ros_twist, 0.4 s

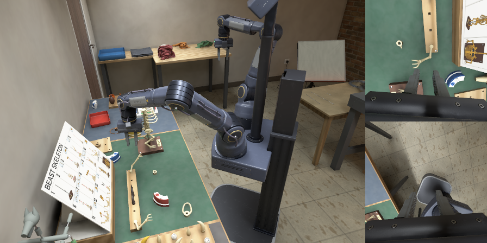R 281 -368 394, 0 -1 -100, -89 -45 0, 40. L 489 377 166, 1 6 -100, 86 50 4, 27. Base. Camera -185 1118 849, 40 -76 -51, -90 -44 -5

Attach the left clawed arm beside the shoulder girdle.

right_twist: {linear: {x: -0.001, y: 0.001, z: 0.000}, angular: {x: 0.00, y: 0.00, z: 0.00}}
right_gripper: {position: 0.040}
left_twist: {linear: {x: -0.010, y: 0.096, z: -0.175}, angular: {x: 0.13, y: 0.03, z: -0.09}}
left_gripper: {position: 0.027}
cmd_vel: {linear: {x: 0.000, y: 0.000}, angular: {z: 0.000}}
